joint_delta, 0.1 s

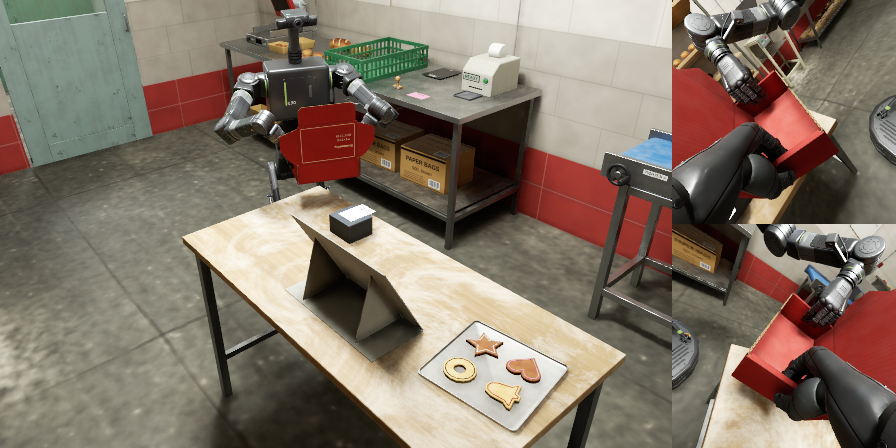R joints 72 25 -46 67 89 -92 -54, 555 -124 987, 0 0 -100, 1 100 0, 5, tips 15 38 124, 21 58 125, 5 58 125, -13 59 121, -28 57 109. L joints 70 21 -39 66 83 -97 -55, 558 115 989, 0 0 -100, 1 100 0, 5, tips 16 -35 124, 22 -54 126, 4 -55 125, -12 -55 122, -27 -54 110. Torso joints 290. Base. Camera 2547 -417 1879, -84 19 -50, 24 97 -4

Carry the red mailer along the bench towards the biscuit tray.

R499501501500499501501495t500514495i500492497m500493497r501500500l500497500 L499502501501499501502495t501484495i499511496m500502499r500504499l501503499 B503549431
